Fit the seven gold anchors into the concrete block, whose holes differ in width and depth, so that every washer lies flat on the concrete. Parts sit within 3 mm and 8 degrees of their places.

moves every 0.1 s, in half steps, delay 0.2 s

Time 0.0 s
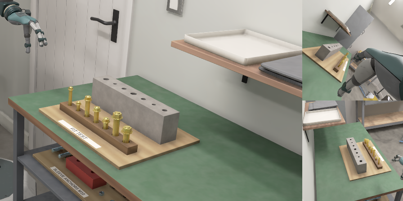C522 R410617645536588468560452436096t515488623i521606624m504606625e393502657

hold
B505500500
B518500500
B534500499
B547500499
B554500499
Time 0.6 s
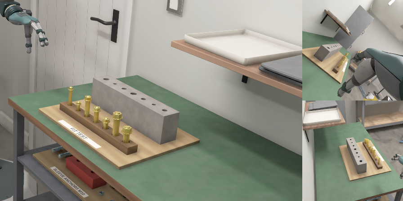C522 R414617641536588468560452436096t515488623i521606624m504606625e398502652

B553500499
B545500499
B530500500
B514500500
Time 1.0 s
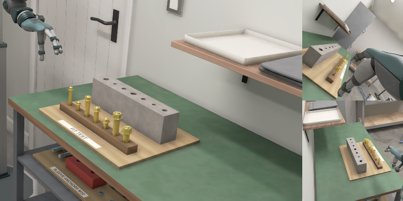C522 R428617626536588468560452435096t515488623i521606624m504606625e409502639

hold
hold
hold
hold
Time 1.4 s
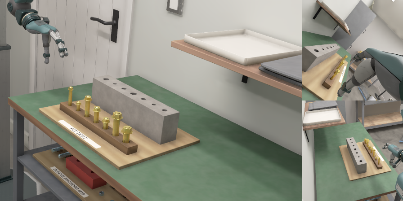C522 R432617622536588468560452435096t515488623i521606624m504606625e415502633

hold
hold
hold
hold
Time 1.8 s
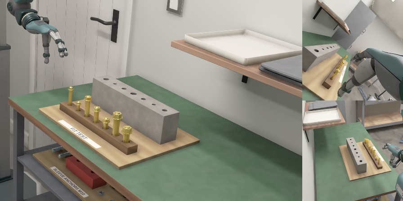C522 R432617622536588468560452435096t515488623i521606624m504606625e414502634

hold
Rm500499500
Ri498500500m500485500
Ri496500500m500453485
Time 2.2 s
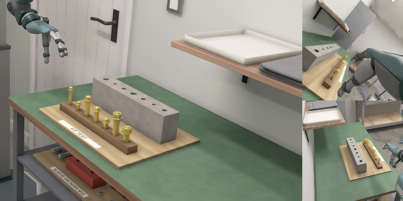C522 R432617622536588468560452435096t515488623i521606624m504606625e414502634

Ri495500500m501445465
Rm502457453
Ri498500500m502481463
hold
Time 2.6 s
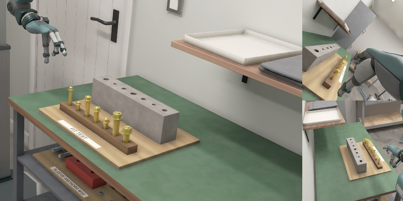C522 R432617622536588468560452435074t515488623i517605624m505549593e414502634

hold
hold
R502496495506504498500t500511501i499489501
R507494489511506496500
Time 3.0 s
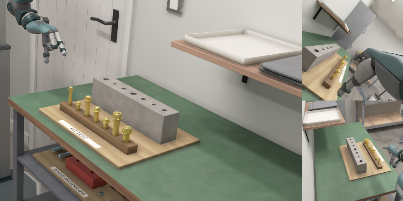C522 R432617622536588468560452435072t515488623i516605624m506543575e414502634

R513490483518512492500t500515501i500486501
R517488477524514490500t500512500i500487500
R521486474528518488500t500513500i500487500
R520486472530518488500t500513500i500488500
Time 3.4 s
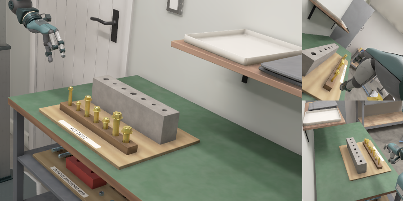C522 R434616620538589474554456428051t515501624i515591625m506543574e413498634

R520486472530520488500t500512500i500494500
R520486472528520488500i500491499m500500499
R518486473528520488500t500501500i500496500m500501500
R520486472528520490500t500502500
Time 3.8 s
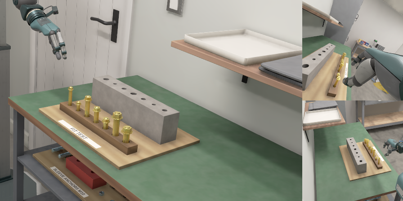C522 R438613615543589488540469414030t515516625i515578625m506543574e408489637

R521486474528520490500t500511498i501489498m500500499
R519486475526520491500t500502500i500499500m500499500
R517488475525520492500t500499500i500502500
R517488475523518492500m500500501
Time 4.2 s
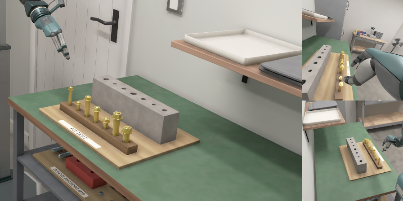C522 R443610609550587500523487403017t515524624i516569624m506543573e404482640

R513490483517514494500
R507492489511510496500
R502496495
R501498497502502499500
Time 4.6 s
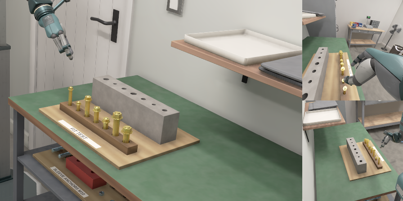C522 R446608606554584506512499401025t515519624i515574625m506543574e402479642

R499500498
hold
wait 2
R514504485
R533510466
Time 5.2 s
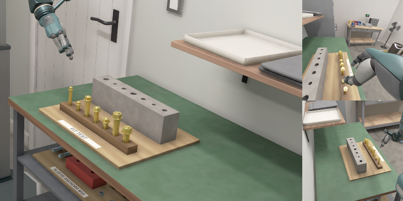C522 R446608606554584506511500401025t515519624i515575625m506543574e402479642

R553516446
R567522430
R574524421499500498500
R577524416499502498500
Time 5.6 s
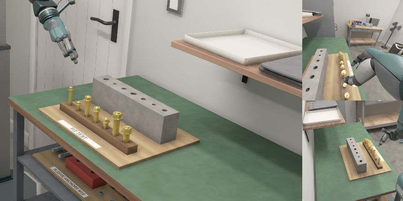C522 R454610597554584506511500401025t515519624i515575625m506543574e405484639

R576522415499502498500
R576524415499502496500
R575528417499502496500
R572534420
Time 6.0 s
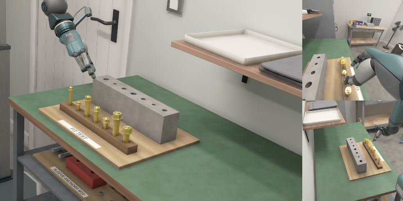C522 R471615580555583506511500401025t515519624i515575625m506543574e410496633

R563548430499502498500
R548562443
R528560465499502498500
R511546483
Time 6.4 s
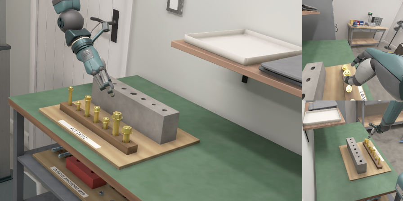C522 R484622567556582506510500400025t515519624i515575625m506543574e414509629

R501524496
hold
hold
hold
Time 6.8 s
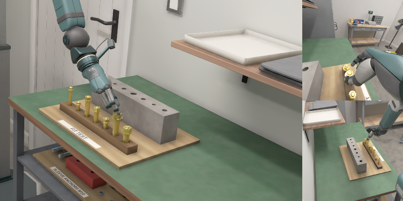C522 R488632562557582506509500400025t515519624i515575625m506543574e416520627

hold
R499510498t500505500i500496500
R501520497
R501522497t500505500
R501516497t500504500i500496500
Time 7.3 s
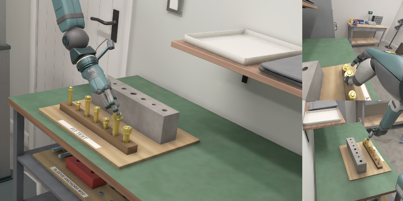C522 R488633562557582505509500400022t515521624i515573625m506543574e416523627

R500510500t500504500
R500504500t500504500i500497500
Rt500504500i500496500
Rt500504500
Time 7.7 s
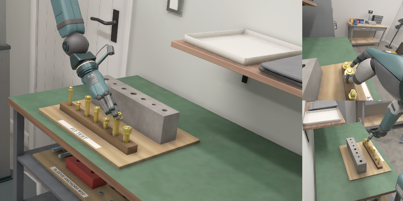C522 R488636562557582505509500400016t515526624i516569625m506543574e416525626

Rt500504500i500496500
Rt500499500i500496500
Rt500512497i501489497m500500498
Rt502525491i503476491m500500497
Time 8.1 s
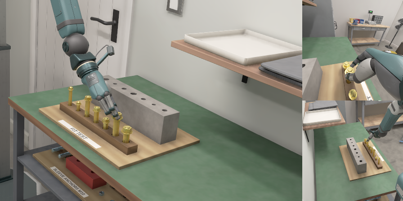C522 R488636562557582505509500400010t516529625i516566625m506543574e417525626

Rt504536483i506468484m500500497
R498496501m500500497
R498482501t504535484i506466484m500500497
R500464500i507465483m500500497
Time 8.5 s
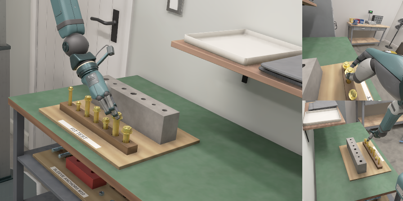C522 R488636562557582505509500400007t515531624i515564625m506544572e417525626

R501436504t504533485m500500497
R503416509500498500500
R509406531500496500500m500500497
R515412556500492500500
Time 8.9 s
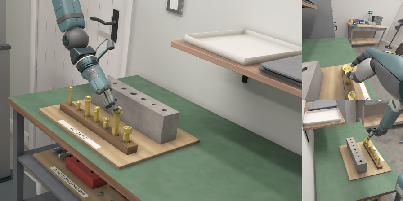C522 R488630562557582505509500400006t515533623i515565625m506544568e416519627

R522432581500488500500m500500497
R526454595500486500500
R529472604500484500500
R529484609500484500500m500501498
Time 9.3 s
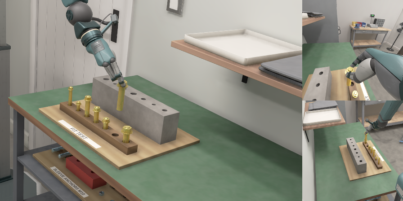C522 R491611574557582508515500401006t515533624i515564625m507544565e415499636

R528494607502484499500
R527500597503484501500
R520508571501488502500
R513512544500492500500
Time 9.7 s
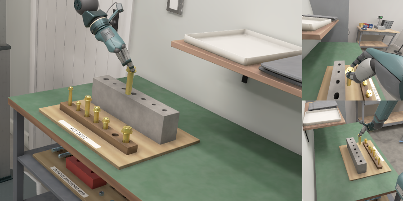C522 R496608593556582514525500403007t515533624i515564625m507544563e418494643

R507510521
hold
hold
hold
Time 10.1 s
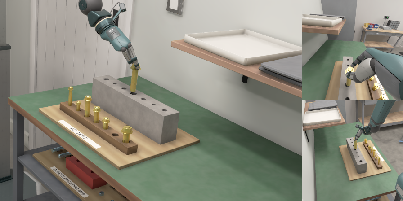C522 R499611604555582518531500405007t515533624i515564625m507545563e420494647

hold
R502502506495496498500
R503504509492494494500
R501506508492496496500
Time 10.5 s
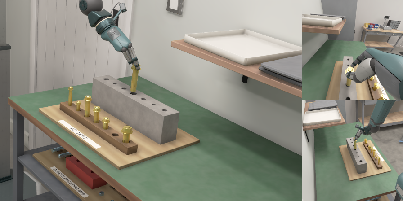C522 R499611604555582517532499405007t515533624i515564625m507545563e421494647

R499506503
R498510501
R500510500
R500510500
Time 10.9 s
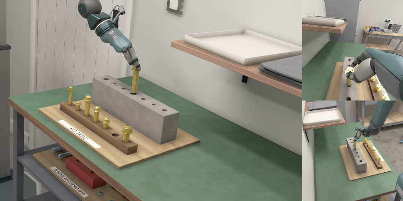C522 R499612605556581516534495406007t515533624i515564625m507545563e422496647

R500508500
R498508501500500500500
R498506501
hold
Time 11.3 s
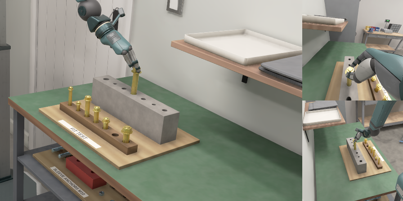C522 R499614605556581516534495406007t515533624i515564625m507545563e422497646

hold
R499518503
R499530503
R499540503
R499542503
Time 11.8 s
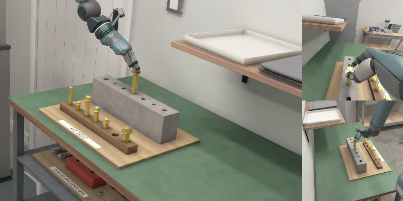C522 R499615605556581515534494406007t515533624i515564625m507545563e423498646

R499544503
R499542503
R498542501
R499542503
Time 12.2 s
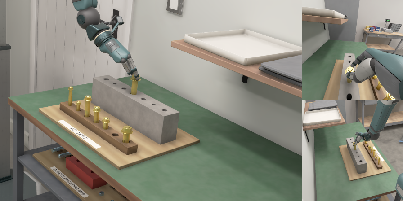C522 R499622605556581515534494406007t515533624i515564625m507545563e425505644

R499542503
R499542503
R499544503
R499542503
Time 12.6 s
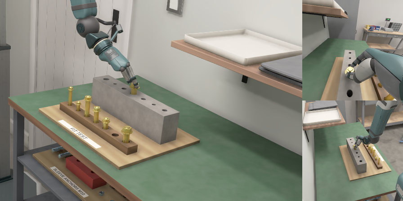C522 R499628605557581515534494406007t515533624i515564625m507545563e426509643

R499536503
R499532503
hold
hold
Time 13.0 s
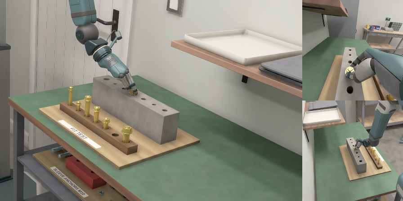C522 R499633605557581515534493406006t516533623i516564625m507545563e428514643

R501518502t502526489i504473489
R502504499t500509497i501490497
R502498499t500499500i500501500
R502492499t500497500i499503500
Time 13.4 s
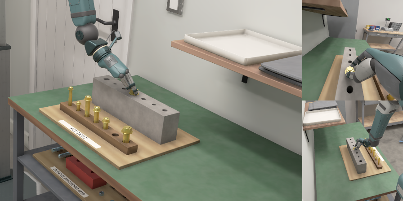C522 R499633605557581515534494406007t516533623i517565625m507545563e427513643

R498476501t501495500i500504500
R490458497500502500500t501490500i500507499m500499505
R463458485501506502500t500491501i500505500m500498507
R433468472503512501500t499494501i500502500m500499509
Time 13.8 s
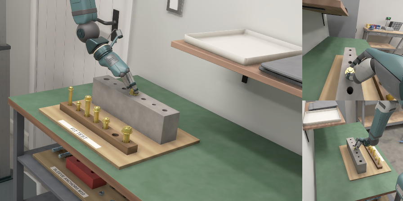C522 R499631605556581516534495406012t516530624i516568626m507545563e427511643

R412484465503514503500
R407494462503516503500t499500500i499499500m500501504
R404500461504516505500m500501503
R406504460504518505500
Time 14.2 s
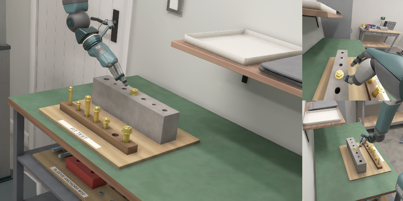C522 R485624599556582512526497403022t516521625i516572625m507543572e419501639

R416520465503516503500
R434536474501512502500
R461542484501508502500
R484534491
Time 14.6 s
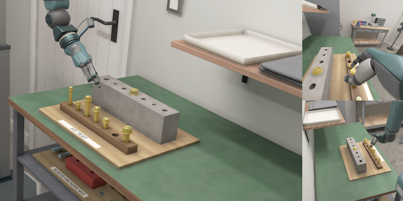C522 R469625593555583508515499401021t515522624i515572625m507544574e414500634

R494520496
hold
hold
hold
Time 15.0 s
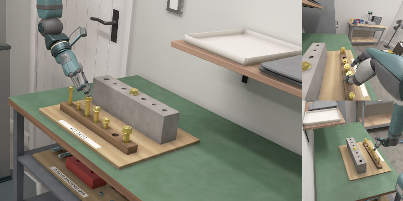C522 R463632590555583506512500401021t515522624i515572625m507544574e414505631

hold
R500510500t500505500i500495500
R501520497
R501522497i500495500
R501516497t500504500i500495500
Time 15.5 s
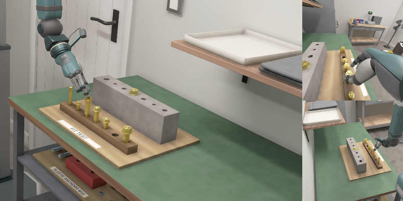C522 R463634590555583506512500401017t515525624i515569625m507544574e414507630

R500510500t500504500i500495500
R500504500t500504500i501495500
R500502500t500504500i501495500
Rt500504500i501495500
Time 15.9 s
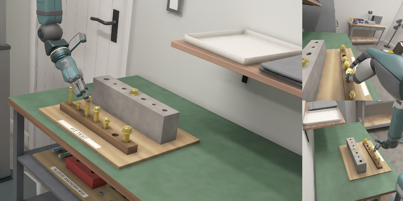C522 R464636590555583506512500401010t515529624i515564625m507544574e414509630

Rt499500500i500499500
Rt501512496i502488495m500500498
Rt502524491i504477490m500500497
Rt504532486i506470485
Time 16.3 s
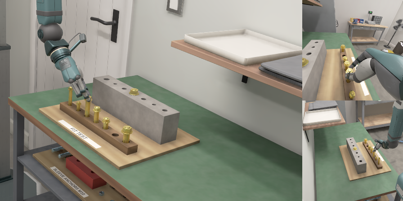C522 R464637590555583506512500401007t516531624i516561625m507544574e415509630

Rt503531486m500500497
R500494500i504470485m500500497
R500482500m500500497
R500466500m500500497
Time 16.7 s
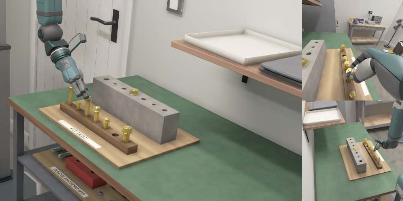C522 R464637590555583506512500401004t515533624i516560625m507544571e415509630

R503438501
R509416501500498500500m500500497
R531406504500494500500
R557414506501492502500m500500497
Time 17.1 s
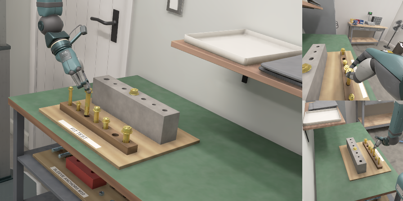C522 R464625590555583506512499401004t515533624i516560625m507544567e412499633

R583434507501488502500
R601454510500486500500m500501497
R610472511500486500500
R612484512500486500500
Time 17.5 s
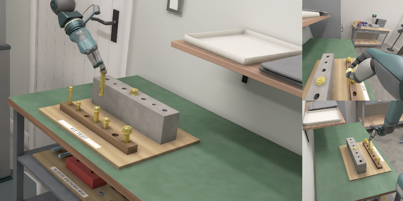C522 R480611591554584511520500402004t515533624i516560625m507545564e413491640

R608492512499486498500
R597500511499488498500
R571508509500492500500
R542512505500496500500
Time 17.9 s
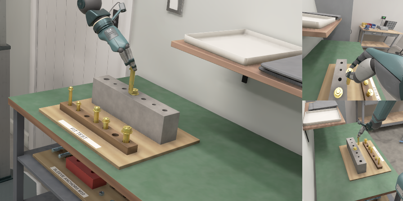C522 R499609593553584516529500404005t515533624i516560625m507545563e418495643

R518508502499498498500
R504502501
hold
hold
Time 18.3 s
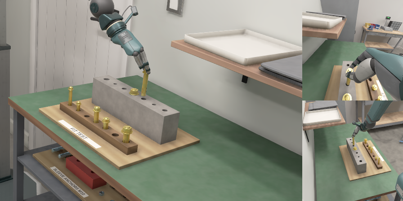C522 R507611594552584517532500405005t515533624i516560625m507545562e422500644

hold
R501506502497500497500
R501512504496498495500
R499516504497498497500
R500514500
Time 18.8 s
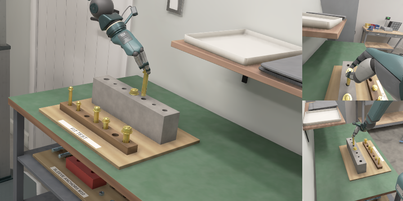C522 R507611595553583517532499405005t515533624i516560625m507545562e423501644

R498512501
R498510501
hold
hold
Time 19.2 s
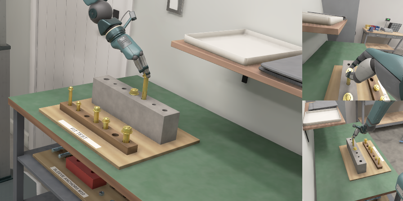C522 R507614595554583516532497405005t515533624i516560625m507545562e424503643

hold
R500516500
R498528501
R498538501
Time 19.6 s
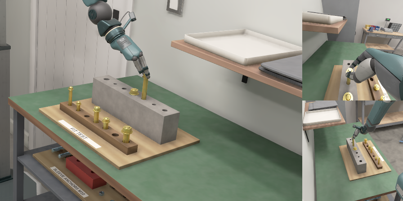C522 R507615595554583516532497405005t515533624i516560625m507545562e424504643

R500538500
R501538502
R499538503
R498540501
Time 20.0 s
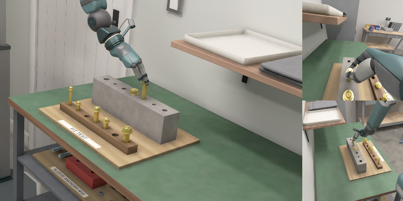C522 R507621595554583516532497405004t516533624i516560625m507545562e425508642

R498540501
R498540501
R500538500
R499538503
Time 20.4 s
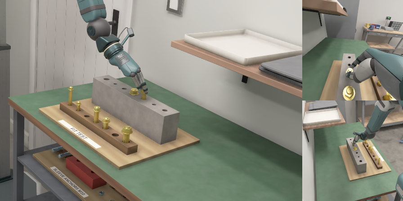C522 R507628595554583516532497405004t515533624i516560625m507545562e427514641

R499536503
R498532501
R498536501
hold
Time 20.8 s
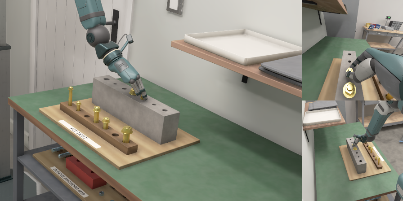C522 R507633595555582515532496405004t517534623i516560625m507545562e428519641

hold
hold
hold
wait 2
R497520499t500518493i503481492
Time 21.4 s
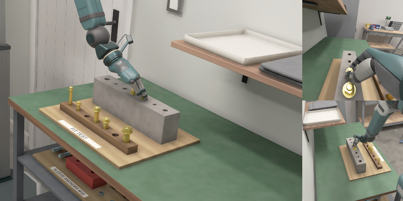C522 R508633595555582515532495406004t518534623i516560625m507545562e428520641

R499504498t500503499i501497499
R499500498t500498500i500502500
R497492499t500497500i500504500
R496474499t500493500i500508500m500500502
